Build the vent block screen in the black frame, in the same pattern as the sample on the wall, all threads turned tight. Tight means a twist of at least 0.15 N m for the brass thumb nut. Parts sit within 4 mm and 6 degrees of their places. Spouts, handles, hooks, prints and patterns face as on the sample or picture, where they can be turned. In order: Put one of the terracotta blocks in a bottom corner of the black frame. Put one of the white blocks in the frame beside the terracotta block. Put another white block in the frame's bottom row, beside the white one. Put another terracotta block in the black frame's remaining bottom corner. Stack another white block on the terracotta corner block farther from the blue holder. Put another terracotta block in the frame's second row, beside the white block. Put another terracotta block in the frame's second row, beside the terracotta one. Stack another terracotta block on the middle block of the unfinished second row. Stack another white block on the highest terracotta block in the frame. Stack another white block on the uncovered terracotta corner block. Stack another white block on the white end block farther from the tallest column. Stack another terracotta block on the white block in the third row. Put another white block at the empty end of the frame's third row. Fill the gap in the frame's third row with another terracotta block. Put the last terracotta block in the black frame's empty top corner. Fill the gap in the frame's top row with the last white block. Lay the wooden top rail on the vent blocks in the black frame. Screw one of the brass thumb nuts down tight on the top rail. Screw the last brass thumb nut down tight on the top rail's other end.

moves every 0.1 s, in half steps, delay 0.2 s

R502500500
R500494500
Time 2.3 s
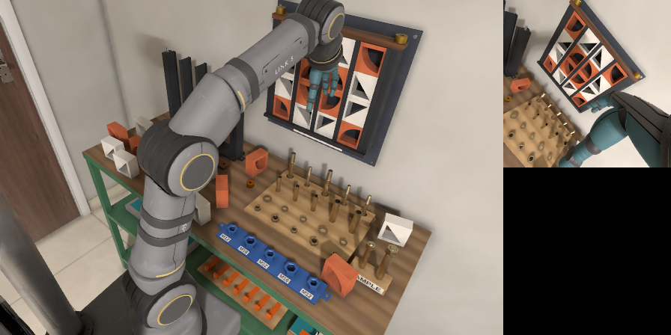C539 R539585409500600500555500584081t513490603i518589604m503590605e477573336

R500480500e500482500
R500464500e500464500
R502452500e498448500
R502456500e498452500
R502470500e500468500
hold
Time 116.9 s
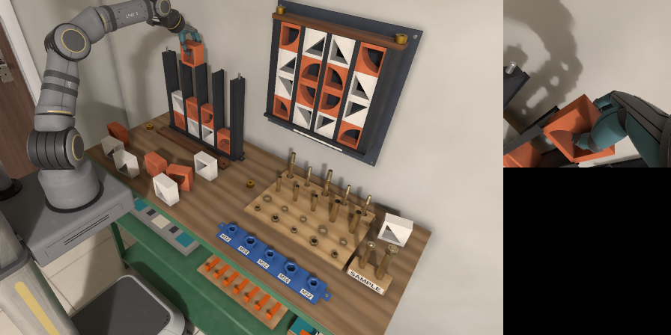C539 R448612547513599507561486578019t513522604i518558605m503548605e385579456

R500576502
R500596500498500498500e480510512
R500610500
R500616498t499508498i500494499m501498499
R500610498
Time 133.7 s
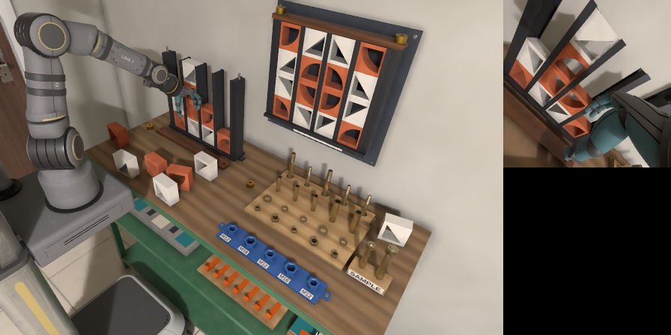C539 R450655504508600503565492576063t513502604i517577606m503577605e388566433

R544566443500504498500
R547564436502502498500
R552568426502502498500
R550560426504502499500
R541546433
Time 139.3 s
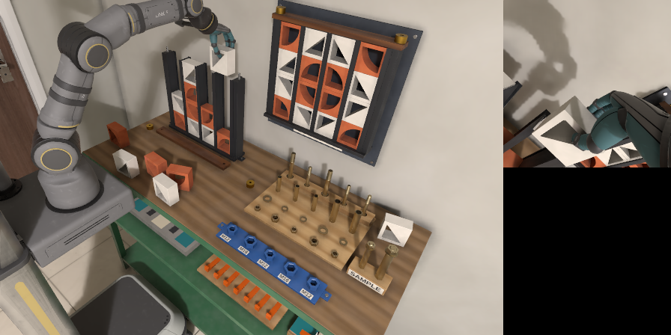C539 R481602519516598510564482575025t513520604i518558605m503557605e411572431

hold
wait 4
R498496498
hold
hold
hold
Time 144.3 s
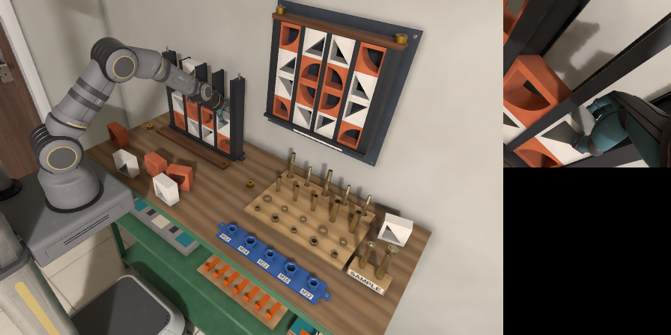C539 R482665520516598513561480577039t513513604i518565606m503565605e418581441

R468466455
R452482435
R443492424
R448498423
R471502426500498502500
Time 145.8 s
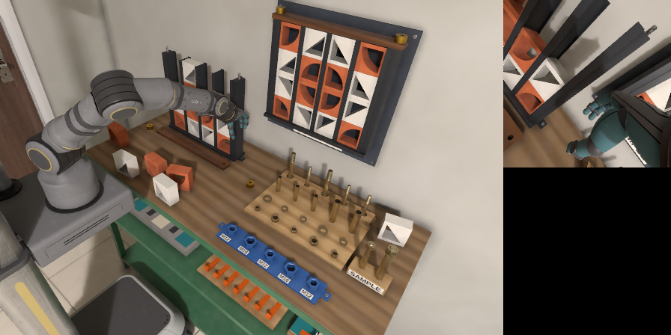C539 R498659487513598513547483586050t512508605i518570605m503571605e437595399

R585530469500490500500
R553526481500494500500
R528516489
hold
hold
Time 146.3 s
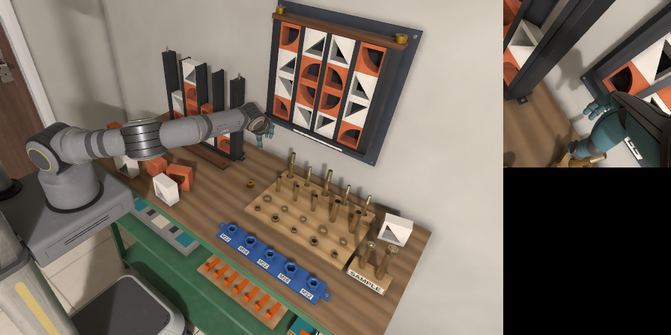C539 R517664479511598514540483590050t512508605i518570605m503571605e444611399

hold
hold
hold
hold
R499500504
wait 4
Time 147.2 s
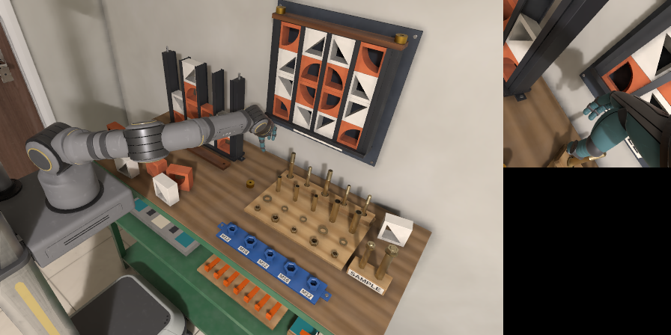C539 R518664479512598514540483590050t512508605i518570605m503571605e444611400

B500497500
B500490500
B500481500
B500472500
B500464499
B500456499
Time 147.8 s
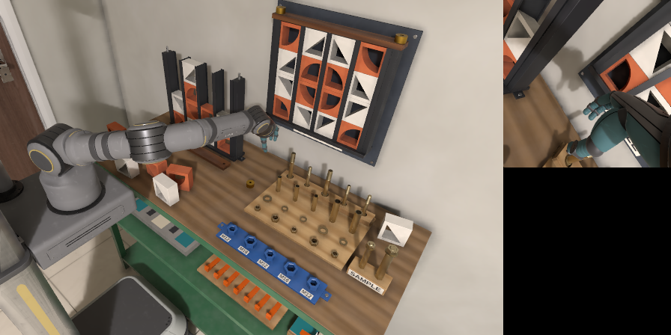C539 R522664476512598514540483590050t512508605i518570605m503571605e450611396

B500449499
B500442500
B500437500
B500433499
B500430499
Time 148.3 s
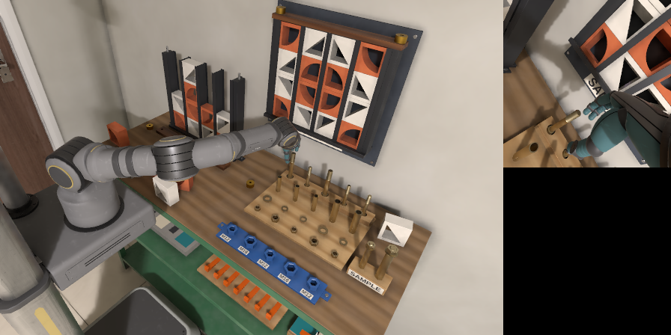C539 R542664460512598514540483590050t512508605i518570605m503571605e471611378

B500428499
B500427499
B500427499
B500428500
B500431500
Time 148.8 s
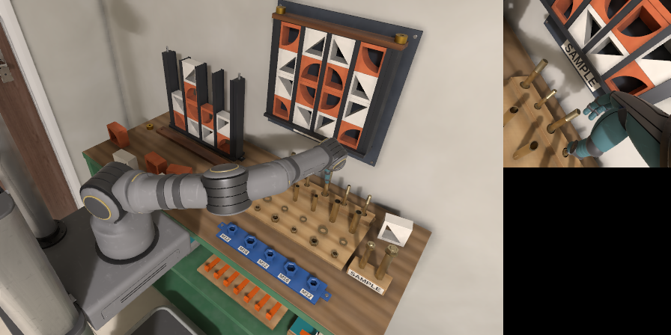C539 R572664436512598514541483590050t512508605i518570605m503571605e501611355

B500435499
B500440499
B500446499
B500452500
B500459500
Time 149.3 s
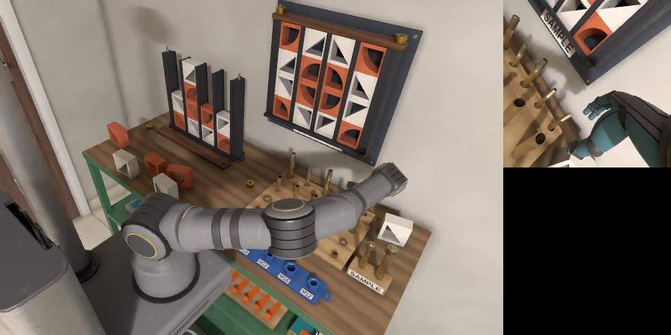C539 R599664414512598514541483590050t512508605i518570605m503571605e526611334

B500468500
B500477499
B500486500
hold
hold
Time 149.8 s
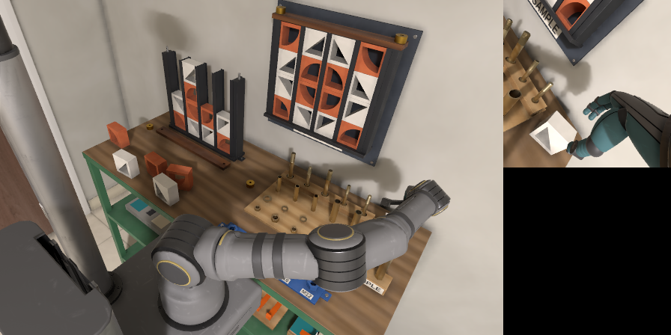C539 R613664403512598514541483590050t512508605i518570605m503571605e538611325

R499500504 B500500500
R504514513
R511530524
R517546539
R520556549500498500500
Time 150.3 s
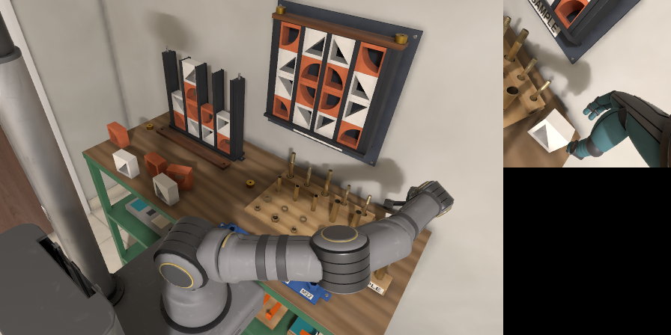C539 R614665404512598514541483590050t512508605i518570605m503571605e539613326

R520556545
R515548536
R509532521
hold
R501506504
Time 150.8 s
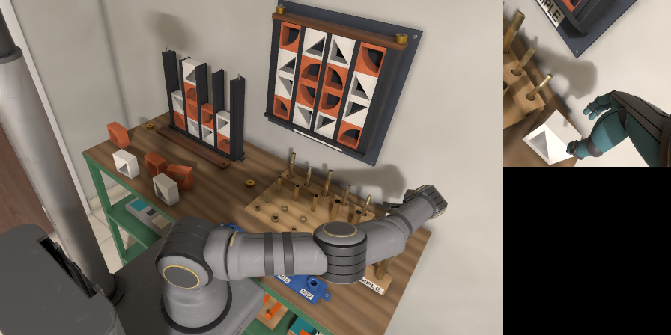C539 R617675412511598514540483590050t512508605i518570605m503571605e542621336

hold
hold
hold
R502522500
R502542498
R502560498
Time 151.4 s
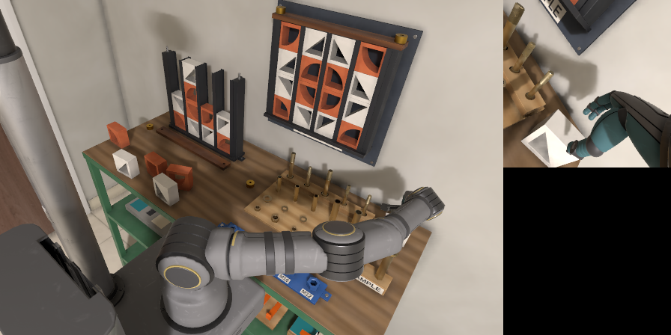C539 R618677413511598514540483590050t512508605i518570605m503571605e542622336

R500558500
R500542500
R500522500500502498500
R499506496
R497498494
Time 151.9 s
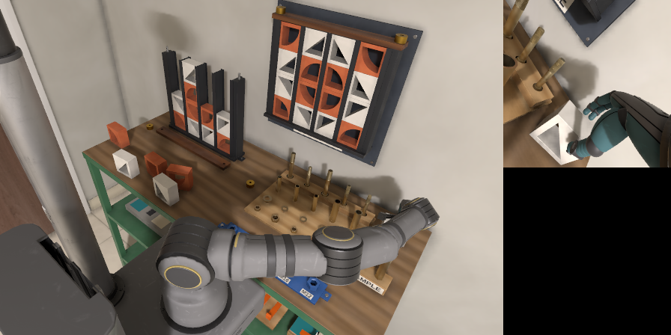C539 R618686413511598514540483590050t512508605i518570605m503571605e542627338

R495494489
R493496489
R493496489
R493496489
R497496492
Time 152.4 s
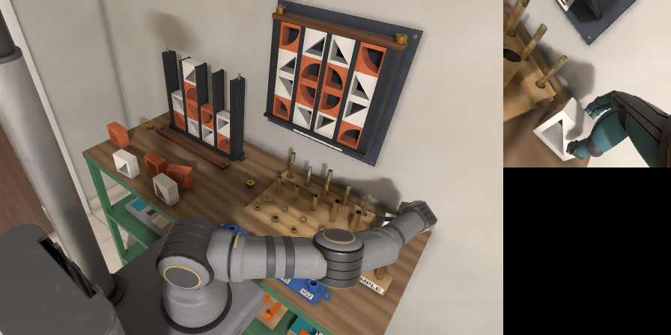C539 R617686411512598514541482590050t512508605i518571605m503571605e542626335

Rm501499500
R500498498
Ri500499500
Rm500498500
hold
Rt500505500i499500500m499500500
R500498500i500501500m500501500
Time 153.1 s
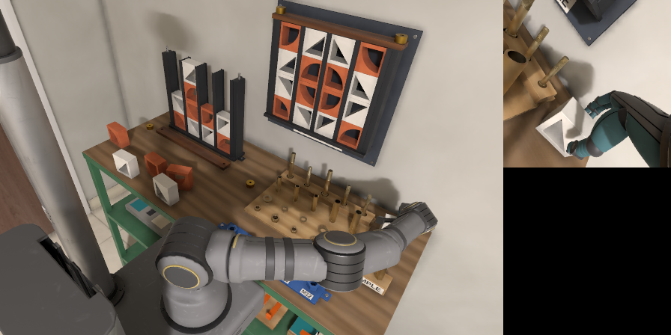C539 R617686410512598514541482590050t512508605i518571605m504571605e542625334

hold
Rt500504500
R500500500t500504500
Rt500504500
Rt500504500
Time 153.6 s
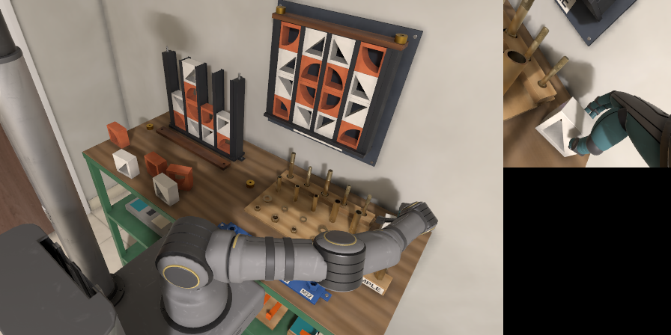C539 R617686410512598514541482590045t513514605i518572605m504572605e542625334

Rt500504500
Rt500504500
Rt500504500
Rt500504500
Rt500504500
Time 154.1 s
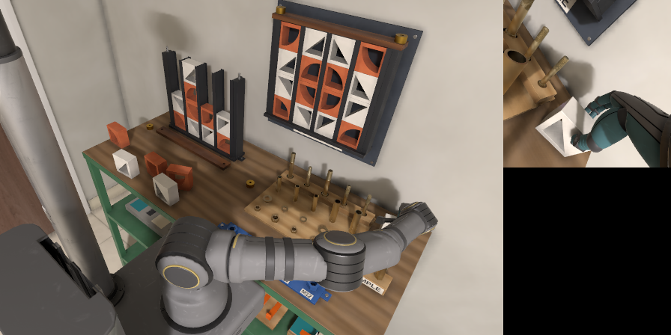C539 R617686410512598514541482590040t513520605i518572605m504572605e542625334

Rt500500499
Rt501507498i500493500m500496500
Rt501516495i500487499m500493499
Rt502521493i499484499m500491499
Ri499485498
Rt502521493
R498494500
R500474500
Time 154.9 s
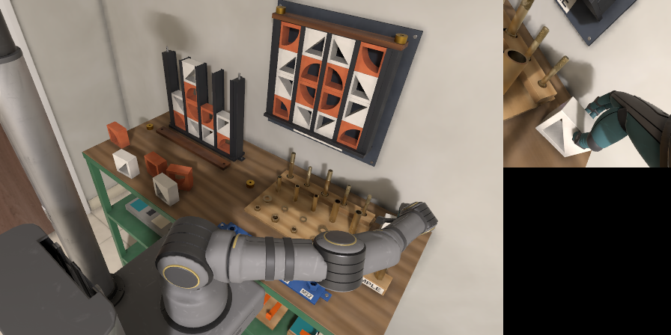C539 R617686410512598514541482590035t513523604i517570605m504571605e542625334

R500448500
R504424503500500500500
R503410506
R500406518
R488400529e494456511
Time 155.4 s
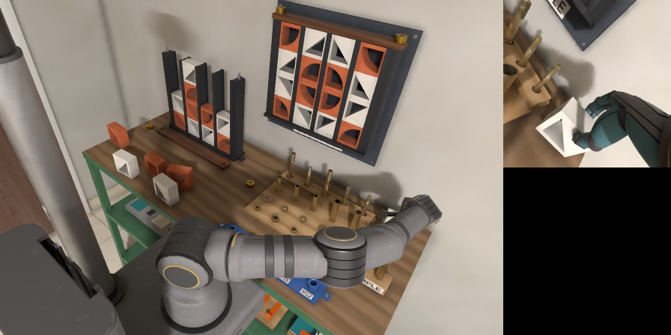C539 R617677410512598514541483590035t513523604i517570605m504570605e542620333

R468396542500502502500
R447392552499504504500
R426394559499506504500
R413396561501508506500
R405402562501510506500
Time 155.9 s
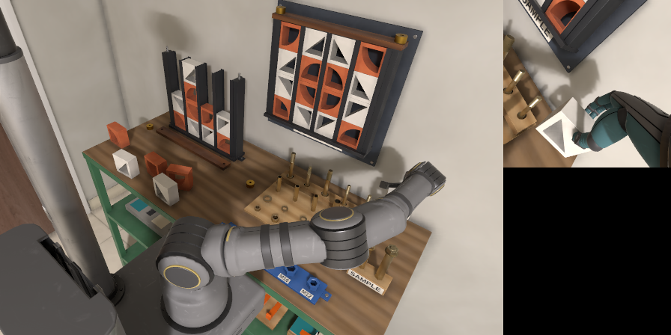C539 R611657418511599513542484589035t513523604i517570605m504570605e539608335

R399406561501512508500
R395410561501512508500
R393414561501512508500
R391414560501512508500
R391416560501512508500e444438529
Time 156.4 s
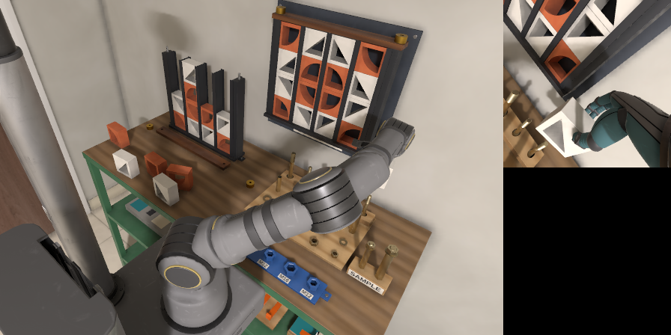C539 R591639431507599513550485586035t513523604i517570605m504570605e529589339

R389416560501512508500
R390418558501512508500
R390418558501510508500
R388418558501510508500
R388418558501510508500
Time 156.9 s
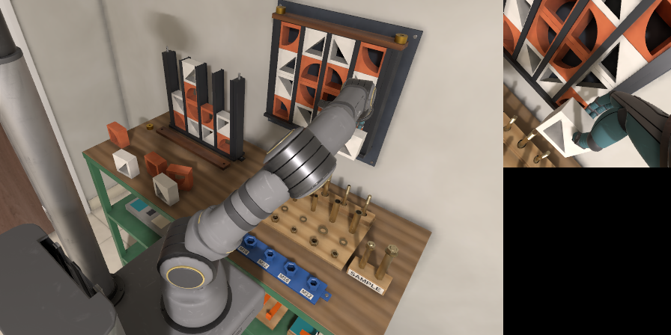C539 R569623443503599513557488581035t513523604i517570605m504570605e517577345

R390416558501508506500
R394416555501506504500
R401418550501504504500
R420424538
R442436527
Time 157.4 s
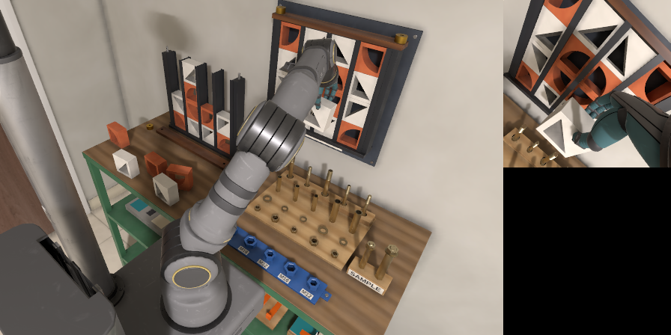C539 R547607454500599513562490578035t513523604i517570605m504570605e507572352

R468456514
hold
hold
hold
hold
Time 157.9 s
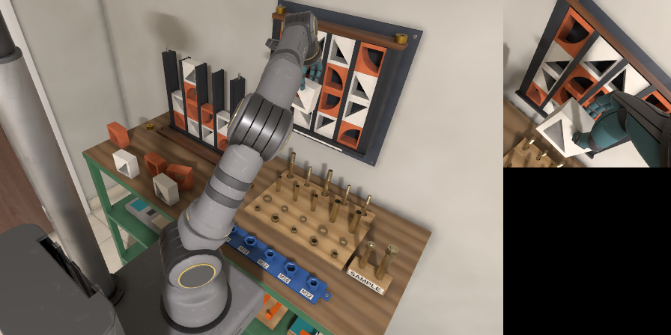C539 R540599458499599513563490577035t513523604i517570605m504570605e505572356

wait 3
R502496498
hold
hold
R502498498
hold
hold
B500503500
B500510500
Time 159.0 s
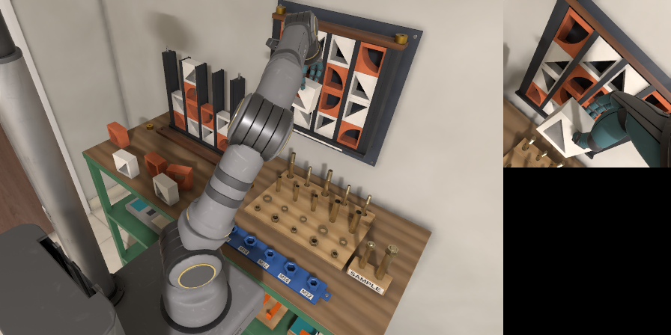C539 R540599458499599513562490578035t513523604i517570605m504570605e505572356

Rt501521493i500486498m500492498 B500522500
B500534500
B500544501
B500553501
B500560501
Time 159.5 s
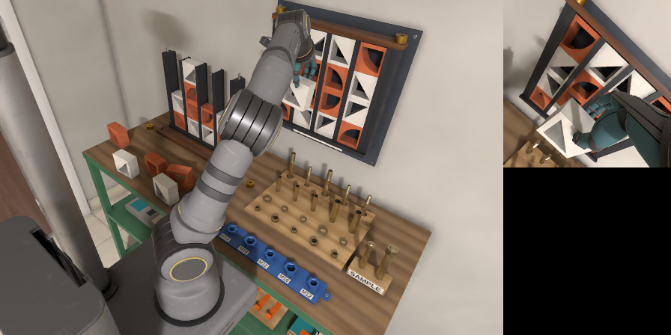C539 R532599464499599514562490578035t512522604i518569605m503570605e495572364

B500565500
B500568501
B500569501
B500568501
B500564500
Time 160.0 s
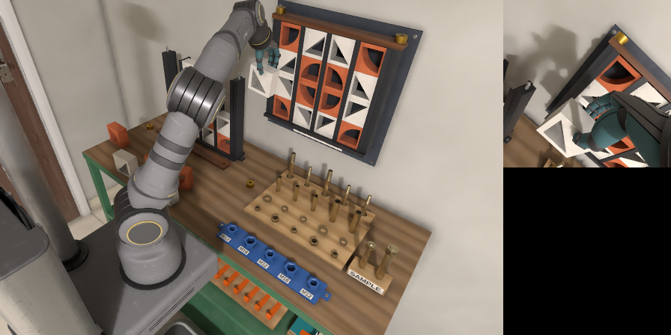C539 R506599485499599513562490578035t512522604i518569605m503570605e468572385

B500558500
B500551501
B500542501
B500532500
B500520500
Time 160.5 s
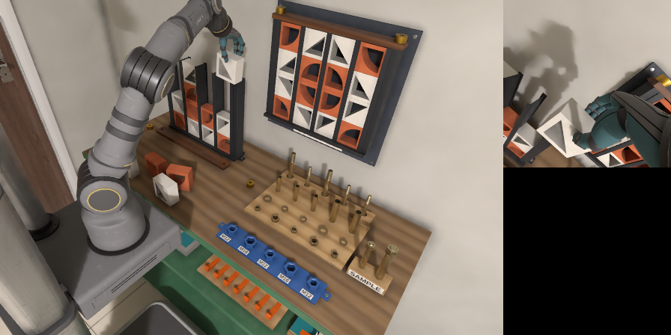C539 R481599504499599513562490578035t512522604i518569605m503570605e446572403

hold
hold
hold
R505492507 B500501500
R510490517
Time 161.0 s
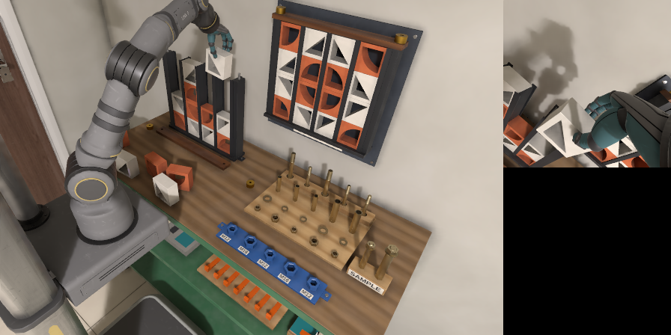C539 R476599508499599514562490578035t512522604i518569605m503570605e442572406

R521492527
R530496534500502500500t503521493m500493499
R532500536
R526502534
R517502522
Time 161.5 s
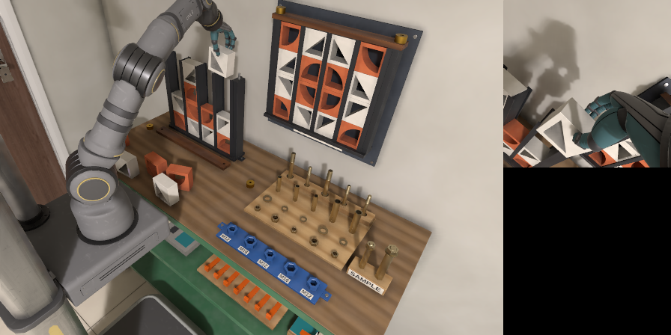C539 R479598513499599513562490578035t512522604i518569605m503570605e444576413

hold
hold
R502496500502500500500
hold
hold
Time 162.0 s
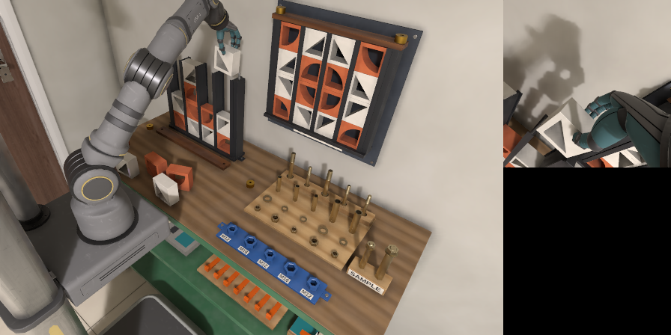C539 R482599517499599513563490577035t512522604i518569605m503570605e445579417

R501504496504502501500
R503510494508502503500
R505518493
R507520491
R507524493
R505524495498500498500
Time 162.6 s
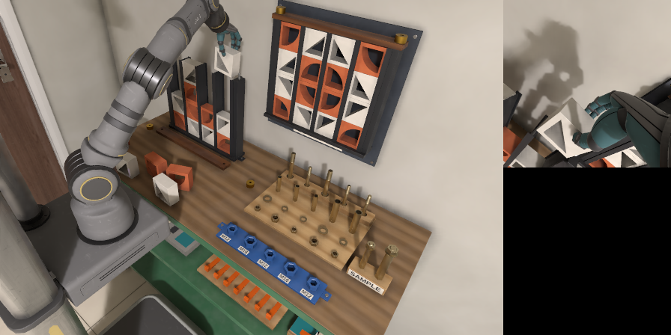C539 R482601516498599517563488577035t512522604i518569605m503570605e446578414

R500528500497500496500
R495530505493500493500
R491540511487500488500
R488556513482500486500
R488580513482500484500
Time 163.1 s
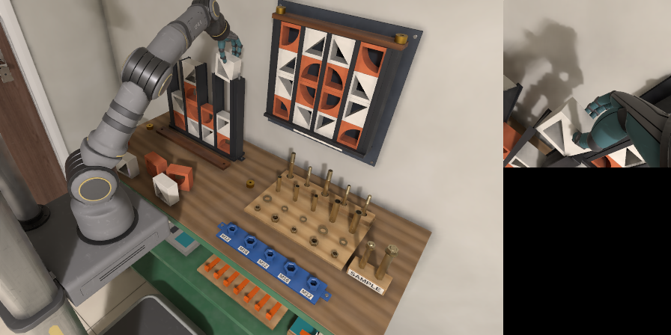C539 R482607516500599515563489577035t513522604i518569605m503570605e446578414

R493604509482498484500
R495622505e508512513
R498626502
R500614498
R501596496
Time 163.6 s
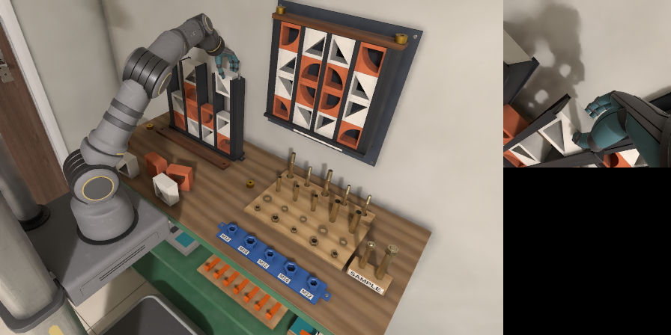C539 R481625518510599503562491578035t513522604i518569605m503570605e446580418

R498568498
R500546498
R500524498
hold
hold
